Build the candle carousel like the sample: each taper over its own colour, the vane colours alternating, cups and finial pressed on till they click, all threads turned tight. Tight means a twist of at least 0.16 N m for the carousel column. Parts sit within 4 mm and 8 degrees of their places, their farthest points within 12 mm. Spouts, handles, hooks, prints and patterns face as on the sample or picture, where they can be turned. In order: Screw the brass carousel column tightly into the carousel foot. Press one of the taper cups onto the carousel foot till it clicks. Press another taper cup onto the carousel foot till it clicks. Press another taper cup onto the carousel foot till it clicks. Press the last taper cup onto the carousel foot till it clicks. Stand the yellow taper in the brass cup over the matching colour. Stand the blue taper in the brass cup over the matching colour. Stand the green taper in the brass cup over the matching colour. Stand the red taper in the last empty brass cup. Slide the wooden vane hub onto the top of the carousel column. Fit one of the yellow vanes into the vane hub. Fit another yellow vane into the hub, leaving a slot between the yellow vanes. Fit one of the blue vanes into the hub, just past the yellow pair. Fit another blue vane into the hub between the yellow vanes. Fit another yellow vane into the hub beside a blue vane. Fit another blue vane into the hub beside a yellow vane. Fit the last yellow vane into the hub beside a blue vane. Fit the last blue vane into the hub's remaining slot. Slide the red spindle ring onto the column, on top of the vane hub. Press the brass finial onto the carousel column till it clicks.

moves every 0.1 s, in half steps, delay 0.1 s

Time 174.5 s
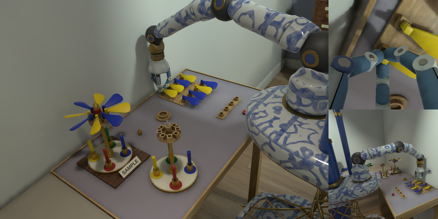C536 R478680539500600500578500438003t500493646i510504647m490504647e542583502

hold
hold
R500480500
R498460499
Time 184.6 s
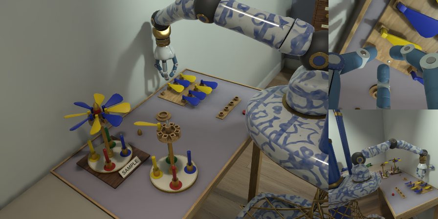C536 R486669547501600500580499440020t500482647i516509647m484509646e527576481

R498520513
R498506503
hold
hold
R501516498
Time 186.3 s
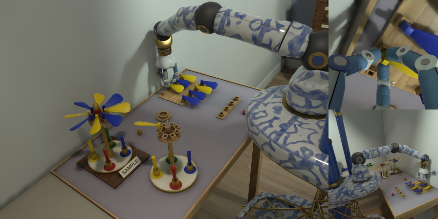C536 R486680549500600500578500438009t500489647i511506647m488507647e527586486

Rt500506500i499500499m501499499
Rt500502498i494498497m505497497
Rt500505496i490495494m510495494
Rt500506495i487493493m512494493
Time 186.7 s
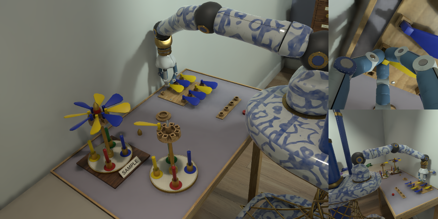C536 R486680549500600500578500438004t500493647i510505647m489506647e527586486

hold
Ri489495494
Rt500505498i489496494m511496495
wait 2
R500478500
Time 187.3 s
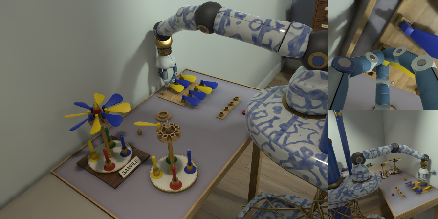C536 R486680549500600500578500438002t500494646i509503647m490505647e527586486

R500460500
R501456496
R499464490500498500500
R502466465500492500500
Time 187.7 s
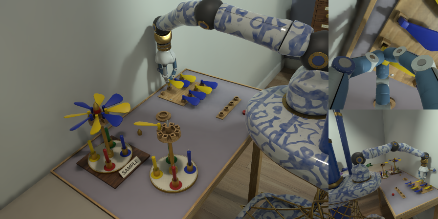C536 R486675549500600500578500438002t500494646i509503647m490505647e527582485

R500462435500482500500i488497494m512496494
R500452406500458500500
R501448390498434499500
R502446379498418499500
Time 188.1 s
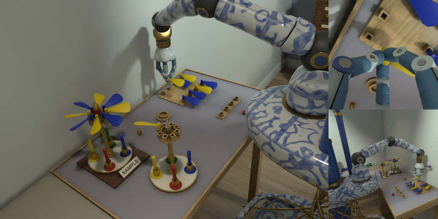C536 R486665536499600500588501452002t500494646i509503647m490505647e526567474

R501444376498410499500
R501444373497406498500
R501446373497406498500
R501450373497406501500
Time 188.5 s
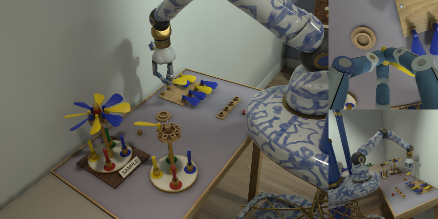C536 R486654510499600500599501514002t500494646i509503647m490505647e533547458

R502450374497406501500
R501452376497408501500
R501454373497408501500
R501456373497408501500
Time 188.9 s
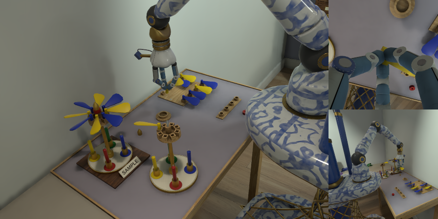C536 R486643482499600498567502574002t500494646i509503647m490505647e544534447

R502456371497410501500
R502460371497422501500
R503466370497436501500t500504498i488498494m512497494
R503474377498462499500
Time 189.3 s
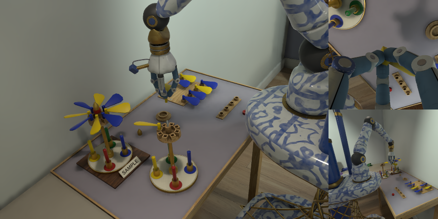C536 R487634454499600497508503600002t500494646i509503647m490505647e554527440

R505482388498486499500
R503496420
R502508453
R501508481i487498494
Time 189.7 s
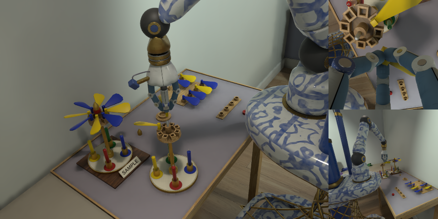C536 R487630431500600497491503600002t500494646i509504647m490505647e557525433

Rt500503498
R500500500
hold
R500498500
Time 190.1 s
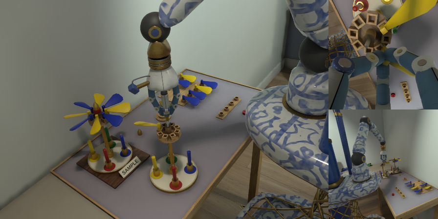C536 R487631428500600496491504600002t500494645i509504647m490505647e557525432

R502484501
R502472501
R502476501500502500500
R503492499500508500500
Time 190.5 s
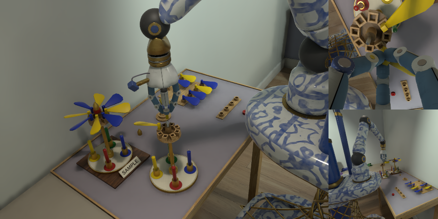C536 R488628428500600496491504600002t500494645i509504647m490505647e558524433

R507508500500532500500
R513518499500554500500
R511520498500554500500
R507516497500542500500
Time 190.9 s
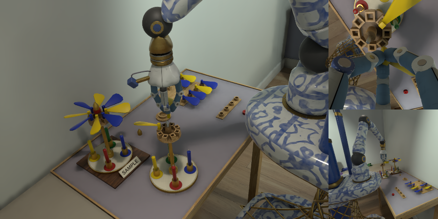C536 R489629428499600496514504599002t500494645i509504647m490505647e559524432

R504510498500524500500
R502504501t500502499
Ri487498493
Rm513497494
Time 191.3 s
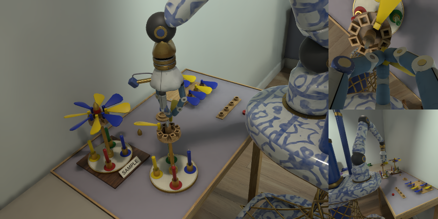C536 R490631428499600496534504594002t500494645i509504647m490505647e559524431

hold
R500504500501500498500
R500508500503502499500
R498508499503504499500
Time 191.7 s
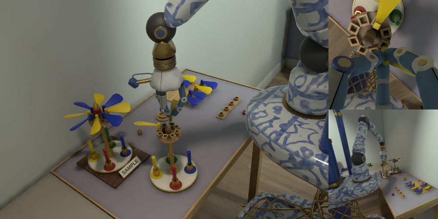C536 R490632428499600497534503594002t500494645i509504647m490505647e559524431

R501508498
R500508500501502498500
R500510500500500500500
R500512500494500501500
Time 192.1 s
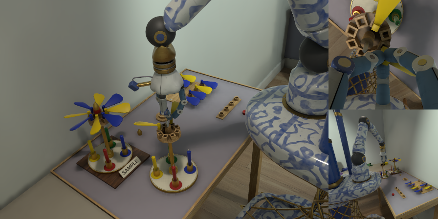C536 R490634428500600498536502593002t500494645i509504647m490505647e557525430

R502512501491500503500
R501508503493500503500
Rm513496493
hold
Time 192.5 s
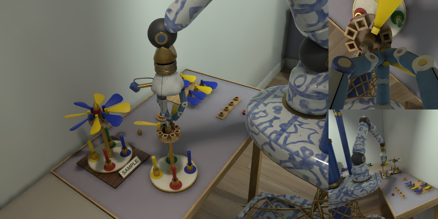C536 R490636428498600494535506593002t500494645i508504646m490505647e557525431

hold
R496500502494478501500t500501499i491498495m510498495
R491500503492458502500t500501500i497500499m503499499
R488500504489452502500t500499500i501500500m500501500
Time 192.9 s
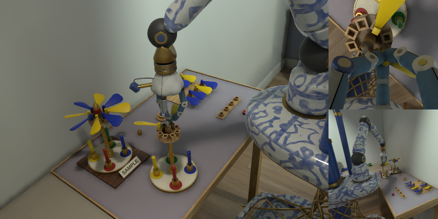C536 R490636428498600492529508595002t500494645i509504646m490505647e557525432

R488500504487456501500t500499500i501501500m499501500
R494500506487474501500t500498500i501501500m499501500
R498498506489494502500t500497500i502501500m498501500
R501496506t500493500i504503500m496503500
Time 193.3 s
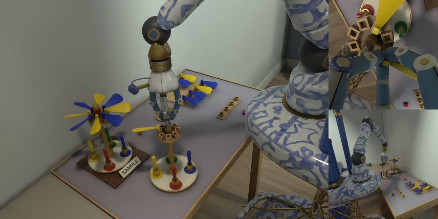C536 R487636429500599484501516599006t500492646i511505647m488506647e554526437

R501492506t500493501i504504500
R502482504501500498500t500494501i503503500m498502500
R502474504503500499500t500502501i497499500m504499500
R500480500507500500500t500504500m505498500
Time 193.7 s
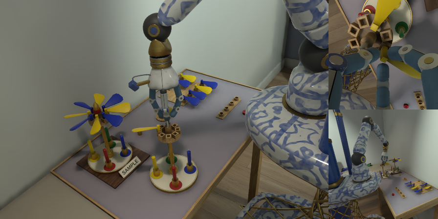C536 R488634430500598481501519598016t500485646i514508647m485508647e555526438

R501492496509500501500t500505500i495498500m505497500
R501500496507500500500t500505500i495498500m505497500
R501502498507500500500t500505500i495497500m505497500
R501510496506500499500t500505500i495497500m505497500
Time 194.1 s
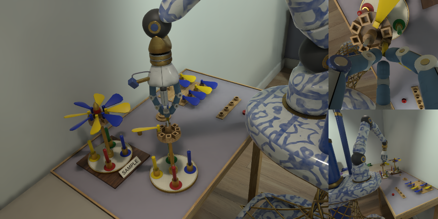C536 R488631429500599486501514599006t500490647i510506647m490506647e557525436

R500518493t500504500i495497500m505497500
R499522494t500504498i496497498m505497497
R502526494500500500500t500505497i495496497m507496496e489508488
R502522494t500506497i495496497m507496496e491506489
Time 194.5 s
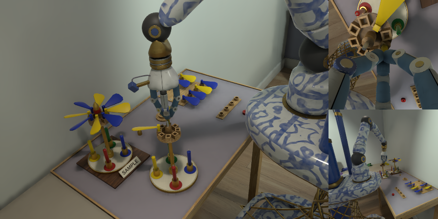C536 R488634429500599489501511599000t500493648i506504647m492504648e555526435

hold
hold
hold
R501516498t500505497i496498498
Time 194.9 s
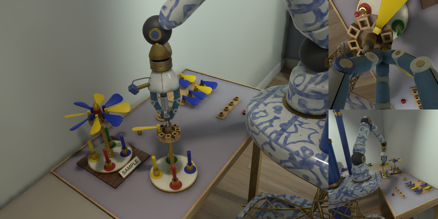C536 R488635428499599489501511599000t500493647i505503646m492504648e555526434

R501518498
hold
R502518497
Rt500504498i496499499
hold
hold
R499522497
R499524497
Ri496500499
Rt500504498
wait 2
R501526496
R501528496
Ri497501500
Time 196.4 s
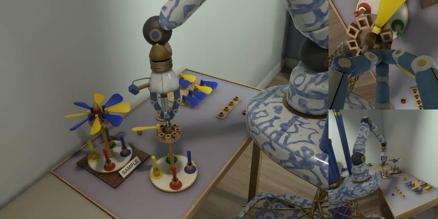C536 R488635429499599490501510599000t500492647i505503644m493503647e555526434

Rt500507496i496499499m510496495
Ri497498501
Ri496498501
R501520498t500508497i496497501
R501502498
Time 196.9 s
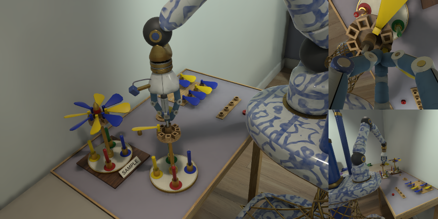C536 R488636428500599490501510599000t500492647i503503642m491502647e554526434

R501482498
R500466507
R502456523t500508496i494496497
R503466557t500504497i498498498m506498496
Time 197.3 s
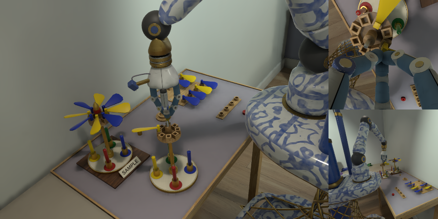C536 R488630429500599489501511599000t500492647i504503645m492503647e557525434

R505480590500502500500t500496498i506502500m498503498
R508498614501508498500t500491499i511505501m493506499
R508512621501518498500t500491500i511505502m493506500
R508524621502538497500
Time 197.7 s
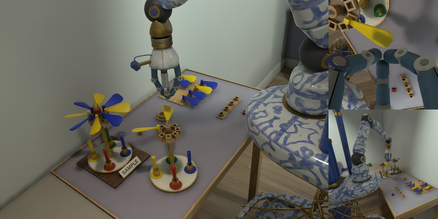C536 R489627450500599489505511599009t500487646i510506645m489506646e559524440

R509530624504558493500
R509534619504570493500
R509540616504574493500
R509544616506576494500
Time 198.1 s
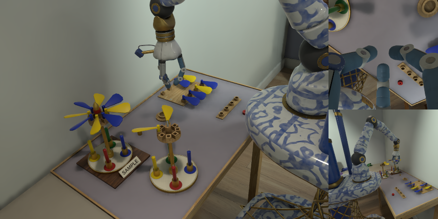C536 R491634476500600491549508587019t500482647i515509647m485509647e553528447

R507546615506576494500
R506548617505578496500
R506550617505578496500
R505552614505576496500
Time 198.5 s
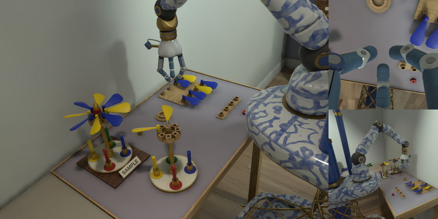C536 R493644502500600494589503546019t500482647i515509647m485509647e543536456

R504552613507576497500
R501554614507576497500
R501554614506576499500
R499554613506576499500
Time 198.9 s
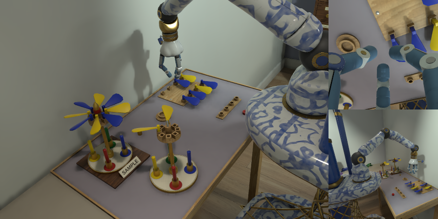C536 R494656527501600496600499491019t500482647i515509647m485509647e533551468

R497556613506574499500
R495556608504562501500
R493552597504544501500
R493542568503524502500
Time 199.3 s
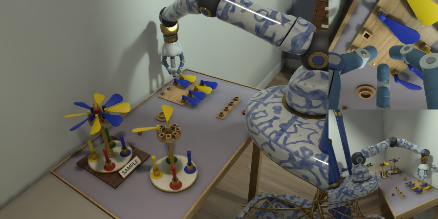C536 R494668551501600498583498444019t500482647i515509647m485509647e529572483

R495532540503510502500
R495516518
hold
hold
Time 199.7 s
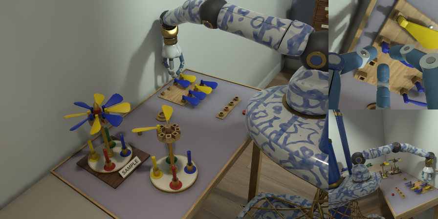C536 R493673559500600500579499438019t500482647i515509647m485509647e532585492

hold
hold
R500516500
R501530498
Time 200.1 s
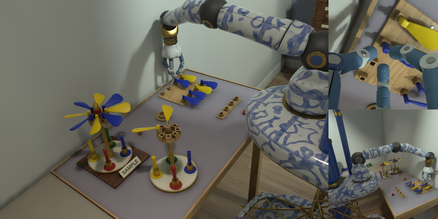C536 R493674559500600500579500438019t500482647i515509647m485509647e532585492

R503534499500502500500
R500526500
R500514500
hold
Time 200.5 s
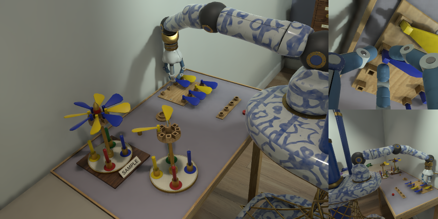C536 R493680558500600500578500438019t500482647i515509647m485509647e531589492

hold
Rt500503500i497499500m503498500
Rt500506500i495498500m505497500
Ri495497500
Rt500506500i495497500m505497500
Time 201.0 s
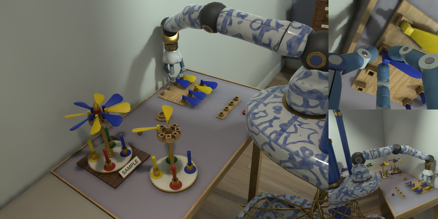C536 R493680559500600500578500438015t500485647i514508647m487508647e531589492

Rt500506500i495497500m505497500
Rt500506500i499500500m501500500
Rt500506500i500500499
Rt500502498i494497497m506497497
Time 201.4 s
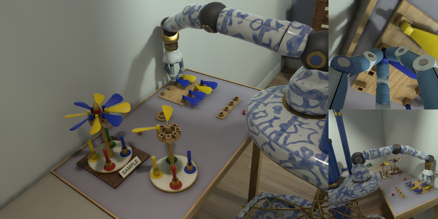C536 R493680559500600500578500438005t500492647i511505648m489505648e531589492

Rt500504496i489494494m511494494
Rt500505496i487493493m513492493
Ri488495494m512494494
Rm512496494
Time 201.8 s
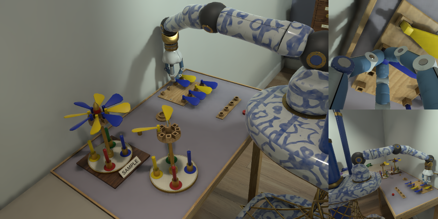C536 R493680558500600500578500438002t500493646i510504647m490504647e531589492

hold
Ri488497494
hold
R500496500
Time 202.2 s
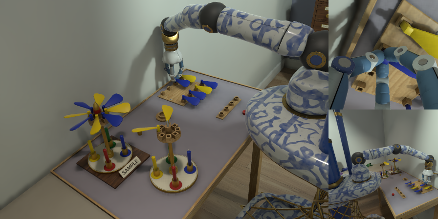C536 R493680558500600500578500438002t500494646i510504647m491504647e531589492

R500480500
R500462500
R502460497
R501462491
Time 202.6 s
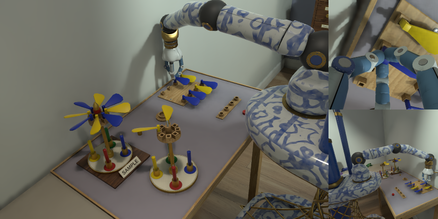C536 R493676559500600500578500438002t500494646i510504647m491504647e531586492

R503464466
R506460437
R512456407
R516450386
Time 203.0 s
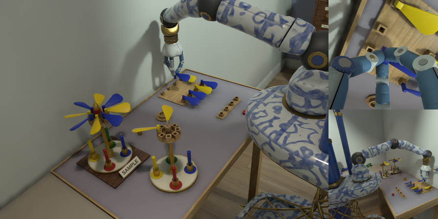C536 R494668551500600500578500438002t500494646i510504647m491504647e530574484

R520448374
R521450372e513412398
R520452374498498499500e522422402
R518454375498492499500
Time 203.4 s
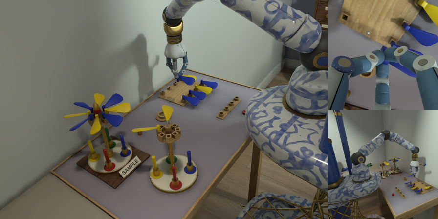C536 R498657526499600501578501438002t500494646i510504647m491504647e531552463

R520456374497476498500
R520458374497456498500i488497494m513497493
R518458372498440499500
R515460373498434499500
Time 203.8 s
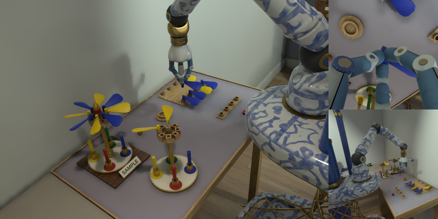C536 R502648498499600500588501452002t500494646i510504647m491504647e541536445

R512462371498430499500
R509462371497430501500
R503462372497430501500
R496464370499428502500
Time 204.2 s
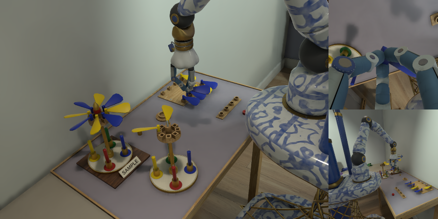C536 R504639471498600499600502501002t500494646i510504647m491504647e557525435

R486466370499430502500
R476468374499432502500
R464474385499442502500
R455484398499454502500
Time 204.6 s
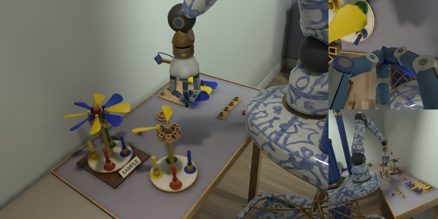C536 R503633446497600498589503545002t500494646i510504647m491504647e567521431

R459498432500472500500
R470508463
R484508487497498501500
R495504497
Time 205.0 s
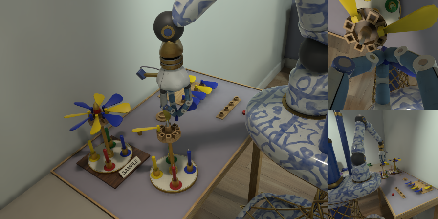C536 R494631427498600499572503569002t500494646i510504647m491504647e563523425

hold
Rt500503498i487498494
hold
R499502502500498500500
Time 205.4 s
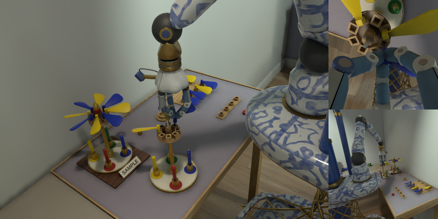C536 R493632426498600497572504569002t500494646i509504647m491504647e562523425

R496506502502496501500
R496508502502496501500
R498506499
R500508500
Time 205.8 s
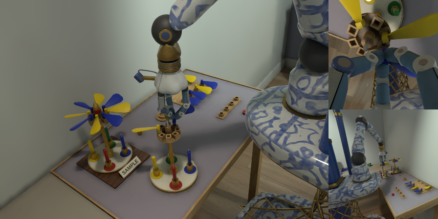C536 R492633426497600498571503571002t500494646i509505647m491504647e561524425

R500510500
R500512500495498504500
R502512501493498507500
R503508502494500506500
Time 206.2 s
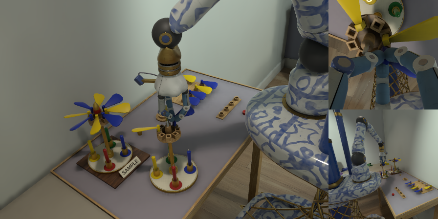C536 R492635426496600497570505571002t500494645i509505647m491504647e561524425

R500506500
Rm514497494
hold
Rt500502499i490498495m510498495
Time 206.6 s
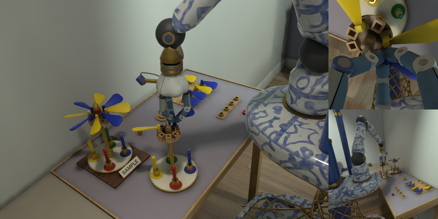C536 R492636426494600494570509571002t500494645i509505647m491504647e561524426

R499500502498494503500t500501500i497499499m504499499
R498500503494486506500t500499500i501500500m499500500
R498500506491484506500t500499500i501501500m499501500
R498500506491488506500t500498499i501501499m499501499
